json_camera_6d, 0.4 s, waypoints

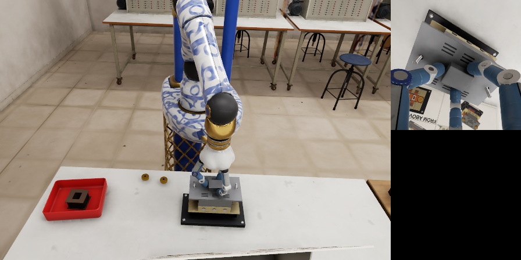R 55 153 774, -2 80 60, 100 4 -1, 39, tips 0 -27 145, 24 13 146, -25 14 146. Base. Camera 703, 3 -81 -59
{"arm": {"position": [0.055, 0.153, 0.774], "rotation": [0.034, -0.596, 0.803, 0.999, 0.039, -0.013], "gripper": 0.039, "thumb": [0.000, -0.027, 0.145], "index": [0.024, 0.013, 0.146], "middle": [-0.025, 0.014, 0.146]}, "base": [0.000, 0.000, 0.000]}

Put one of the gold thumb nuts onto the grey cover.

{"arm": {"position": [0.055, 0.144, 0.767], "rotation": [0.034, -0.596, 0.803, 0.999, 0.039, -0.013], "gripper": 0.055, "thumb": [0.000, -0.035, 0.146], "index": [0.031, 0.018, 0.146], "middle": [-0.031, 0.017, 0.146]}, "base": [0.000, 0.000, 0.000]}
